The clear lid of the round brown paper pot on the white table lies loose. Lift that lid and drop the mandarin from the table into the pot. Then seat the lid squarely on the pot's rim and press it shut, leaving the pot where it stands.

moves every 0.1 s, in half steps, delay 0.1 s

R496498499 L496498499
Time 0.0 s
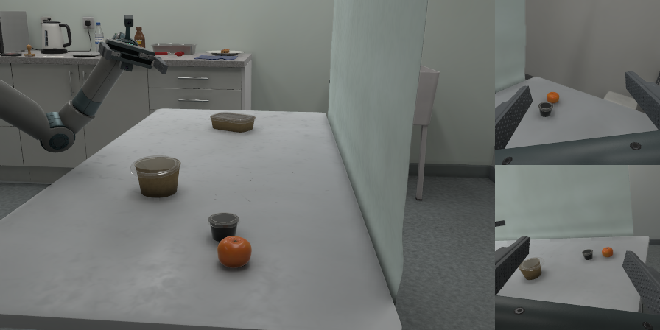C517 R351524425593507537533536412128e258598402 L432526557535507407411472464128e352585618

L503508492504496503500
L513524482511490506500
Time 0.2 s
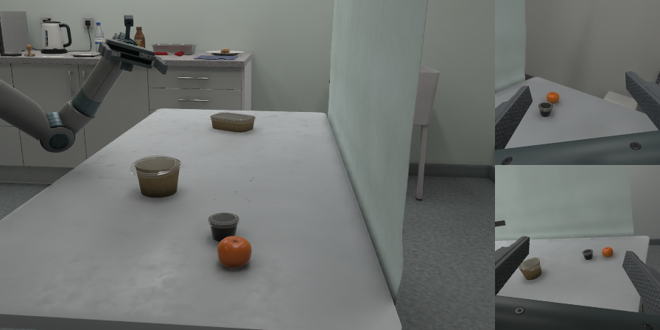C517 R351524425592507537533536412128e258598402 L432527557535507407411472464128e352585618

R498498500 L526544468518482511500
L534560457526476515500
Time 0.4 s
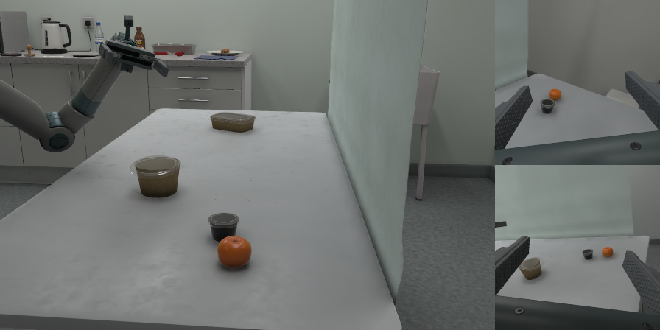C517 R351524425592507537533536412128e258598402 L434529556538511408412472461128e352585619

L539570452529470518500
L540576450533468518500
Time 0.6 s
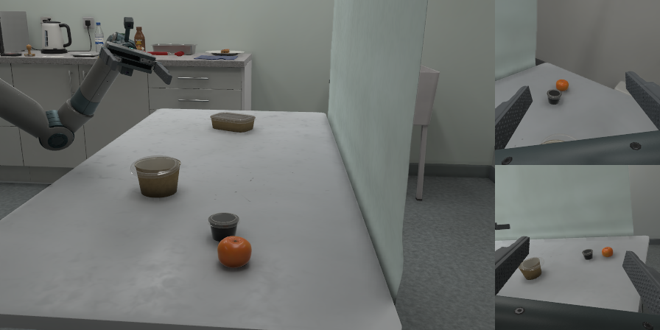C517 R351524425593507537532536412128e258598402 L437534552543519412417471453128e351584620

L537576454533468520500
L534576457533468520500
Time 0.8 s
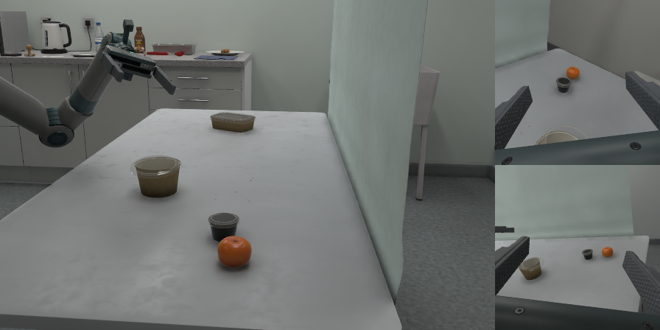C517 R351524425593507537532536412128e258598402 L440540548549529418423471443128e351582622

L531574463533468520500
L526572468533466520500
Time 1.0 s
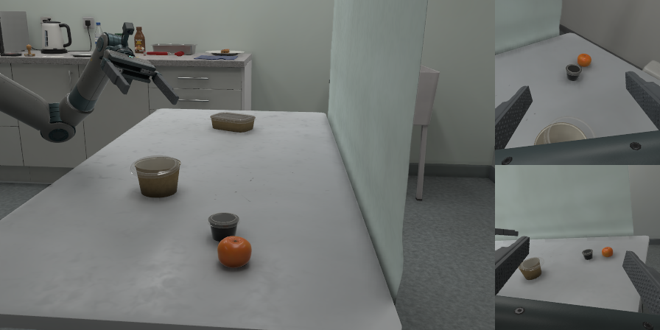C517 R351524425593507537532536412128e258598402 L443547545554539426430472434128e352579624

L519570473535468521500
L512566478535468521500
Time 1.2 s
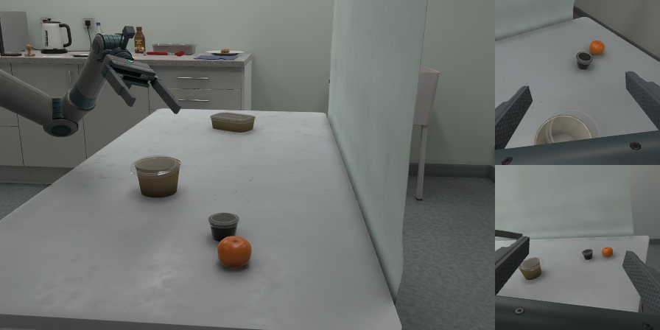C517 R351524425593507537532536412128e258598402 L446553542558549435438475426128e355575626

L507562483535468521500
L503558486533468518500
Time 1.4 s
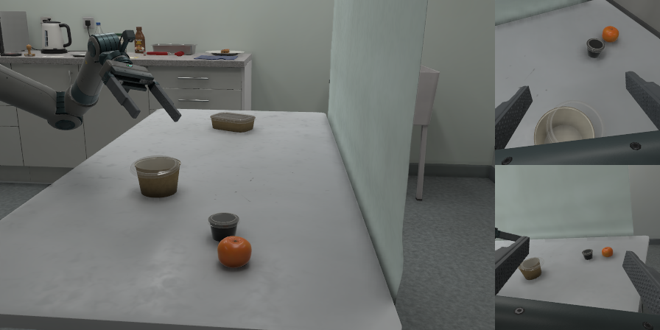C517 R351524425593507537532536412128e258598402 L447558540560558445446479419128e358570627

L496552491533468518500
L489546494533468520500
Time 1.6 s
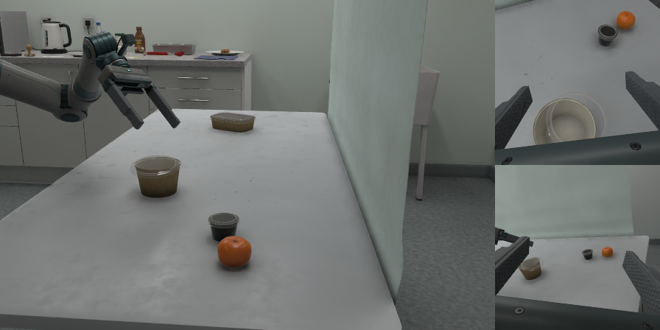C517 R351524425593507537532536412128e258598402 L447563539561566456454484413128e363564628

L482540497531468520500e571394491
L478532500529472518500e566398486
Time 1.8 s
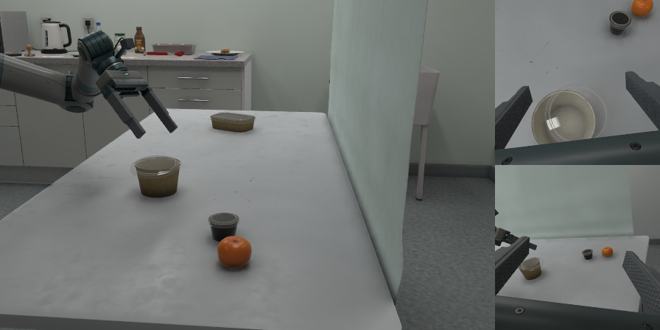C517 R351524425593507537532536412128e258598402 L447567538560573468463490408128e368557627

L475526502526476515500
L475522504524478515500e553450465
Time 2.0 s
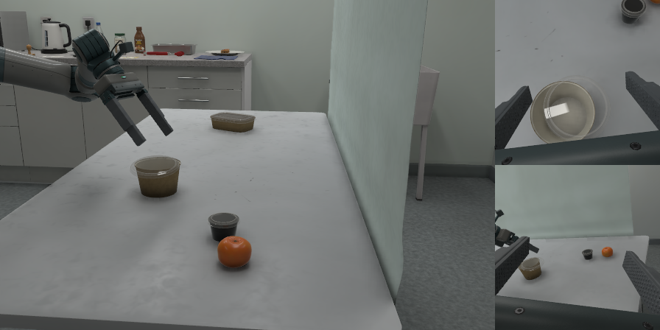C517 R351524425593507537532536412128e258598402 L445570538559578479471496405128e374549626

L475520504522478514500e549504444
L473520501522478514500e548538425
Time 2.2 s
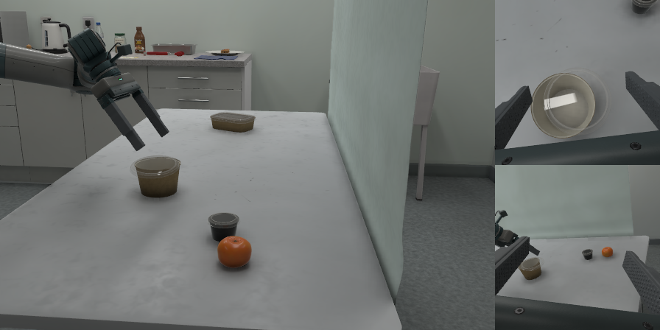C517 R351524425593507537532536412128e258598402 L443572538557581487477501403128e378543624

L472518499522478514500e547540423
L470514497522480512500e545520431
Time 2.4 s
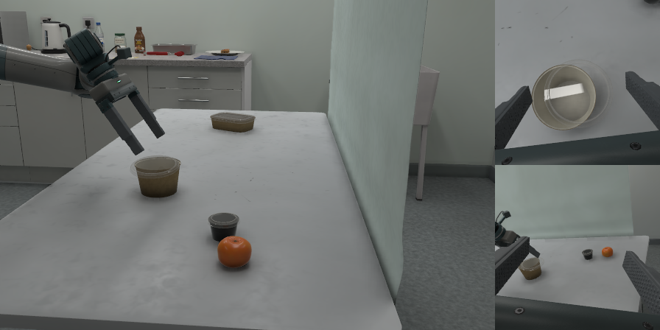C517 R351524426593507537532536412128e258598402 L441574539554584496483506402128e381545620

L476508498517486509500e534506447
hold
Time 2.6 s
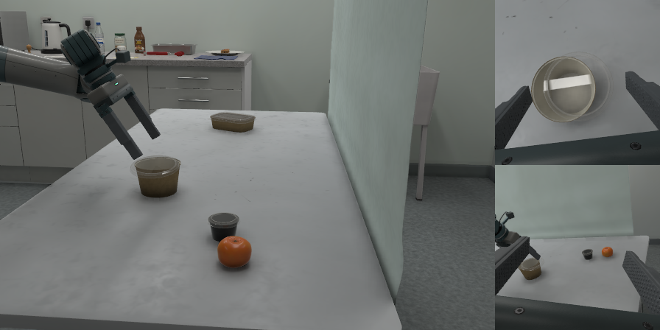C517 R351524425593507537532536412128e258598402 L439575538551586504488512401128e385547614

L492500501504496503500
hold
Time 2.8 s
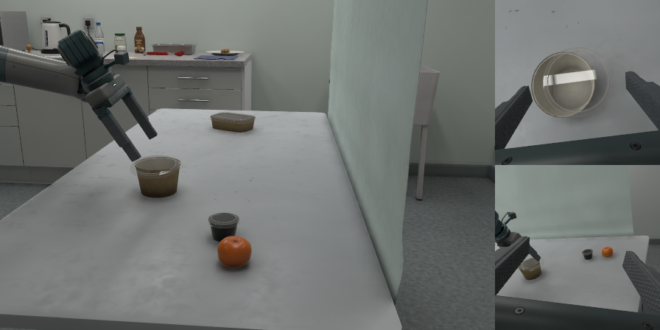C517 R351524425593507537532536412128e258598402 L438575538550586507490514402128e387547611

hold
hold
hold
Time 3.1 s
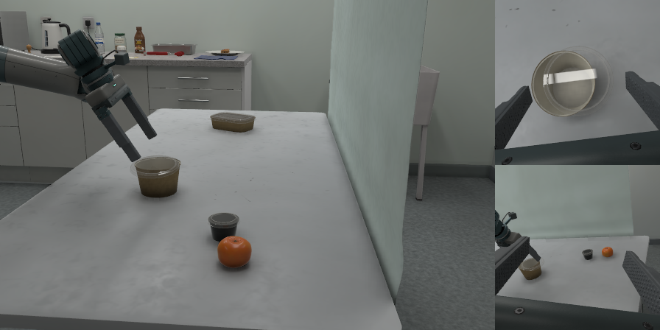C517 R351524425593507537532536412128e258598402 L438576538550586507490514401128e387547611

hold
L496494499
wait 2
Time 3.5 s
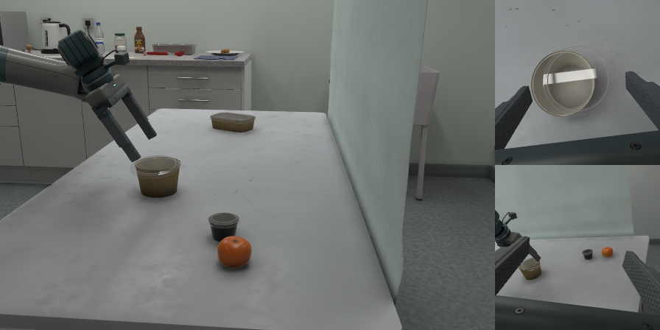C517 R351524425593507537532536412128e258598402 L438575538550586507490514401128e387547611

hold
L506514503e499490506
L515532505e496484513
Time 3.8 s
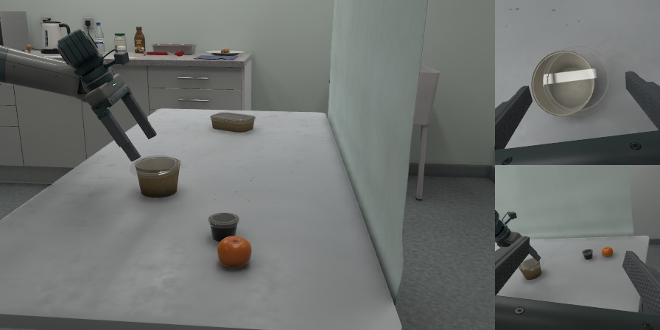C517 R351524425593507537532536412128e258598402 L438575538550586507490514401128e387547610

L525548509e493486515
L529552507e492498513
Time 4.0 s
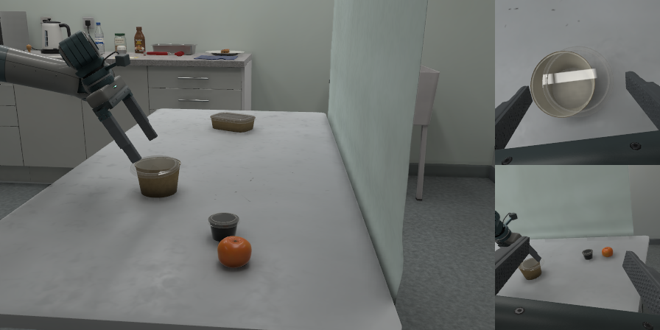C517 R351524425593507537532536412128e258598402 L439577538550586507490514401128e387546612

L527550507500500500500e493508505
L521540506e496508499
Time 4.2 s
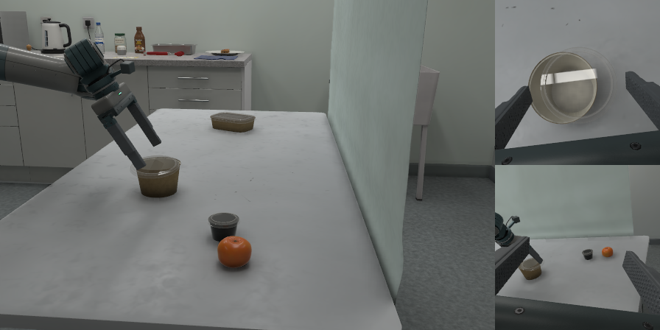C517 R351524425593507537532536412128e258598402 L442582539550587507490514401128e386545613

L512526502
L506512501
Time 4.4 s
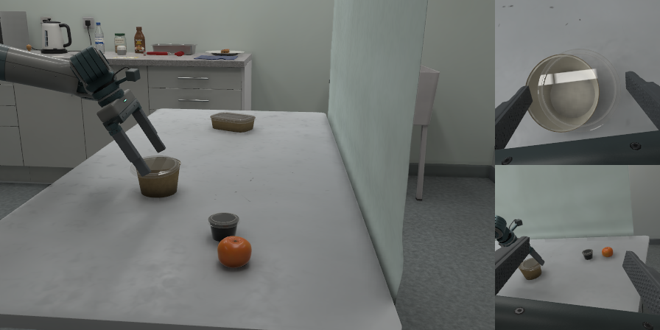C517 R351524425593507537532536412128e258598402 L444585540549587508490514401128e386546613

hold
L500498500500500500497
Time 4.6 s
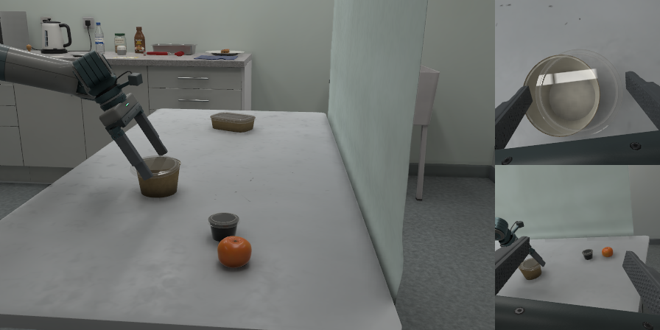C517 R351524425593507537532536412128e258598402 L445587540549587508490514401128e386546613

hold
L498496500500500500497
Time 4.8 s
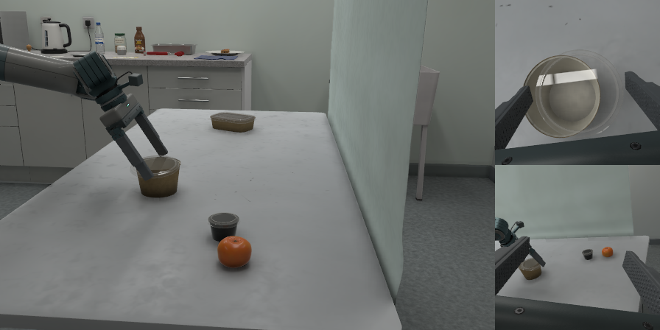C517 R351524425593507537532536412128e258598402 L445587540549587508490514401125e386546614

hold
L496496499500500500497
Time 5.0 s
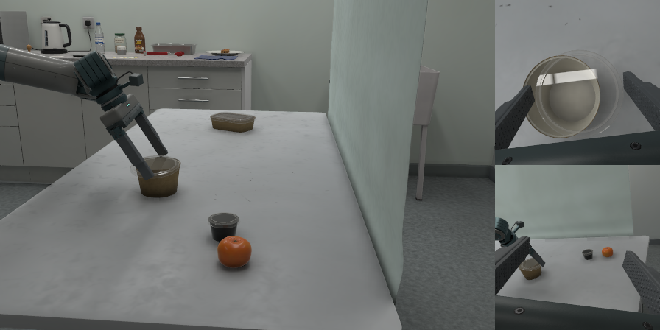C517 R351524425593507537532536412128e258598402 L445587540549587508490514401122e386546613

hold
hold
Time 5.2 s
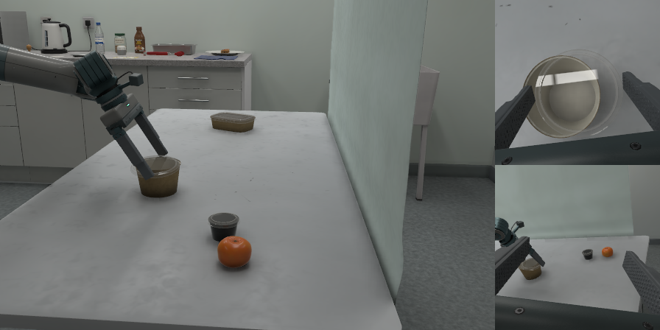C517 R351524425593507537532536412128e258598402 L445587540549587508490514401120e386546613

hold
L498478500
L501462494
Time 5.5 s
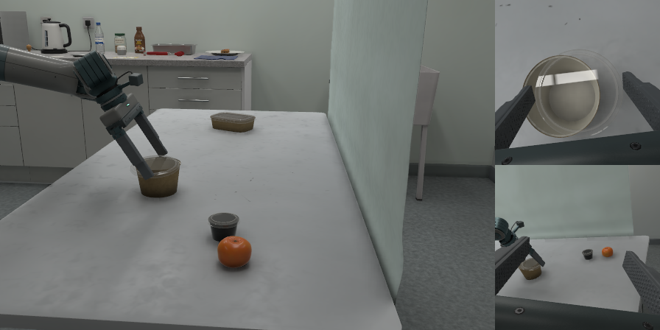C517 R351524425593507537532536412128e258598402 L445587540549587508490514401120e386546613

L515456464498502500500
L529464428494504499500e540518428
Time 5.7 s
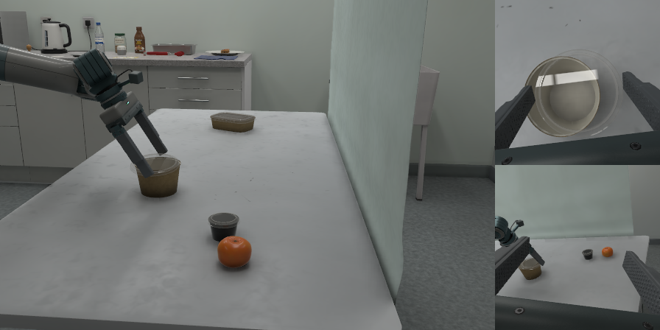C517 R351524425593507537532536412128e258598402 L445585539549587508490514401120e386546613

L544480394492504501500e549530401
L553494377490506500500
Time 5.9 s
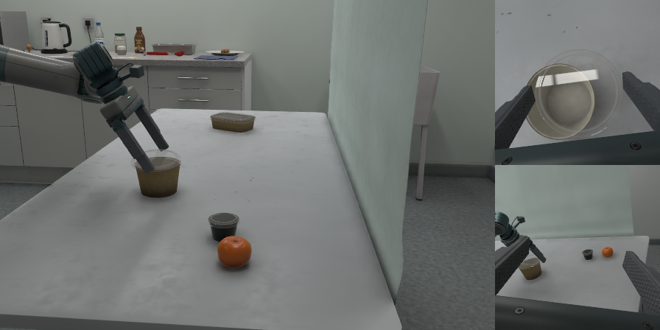C517 R351524426593507537532536412128e258598402 L447582535549587506490513401120e389548608

L553520376488506500500
L550546383486506499500
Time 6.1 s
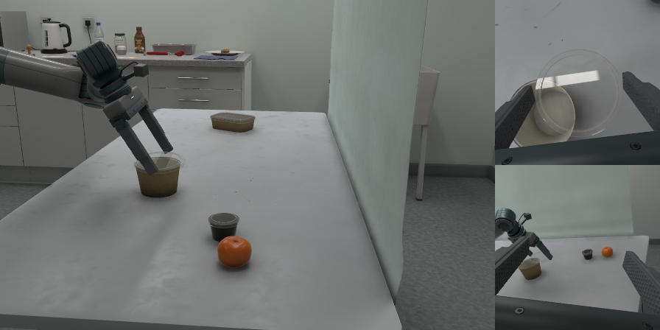C517 R351524425593507537532536412128e258598402 L451581526549587504488511401120e393550600

L539580408486506499500
L529604432488506500500
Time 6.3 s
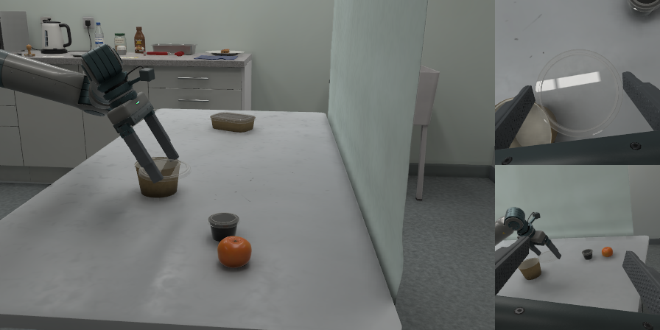C517 R351524425593507537532536412128e258598402 L455584516548587500487507401120e395554592

L516608456490506498500
L509596473492504499500
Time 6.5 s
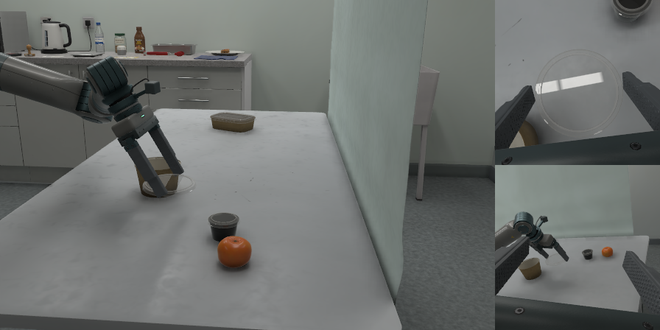C517 R351524425593507537532536412128e258598402 L458592510548588496485504401120e395558587

L503570486
L501542494496502499508
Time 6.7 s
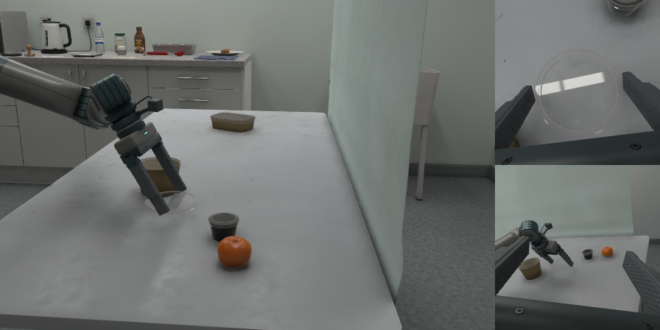C517 R351524425593507537532536412128e258598402 L460600507548587493484501401120e393561587

L498522500
hold
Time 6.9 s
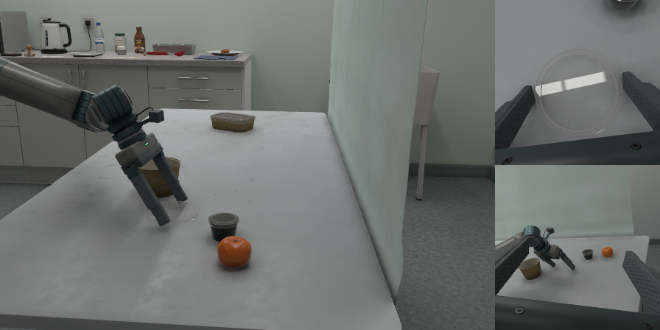C517 R351524425593507537532536412128e258598402 L460605506548587492484500401128e392563587

hold
hold
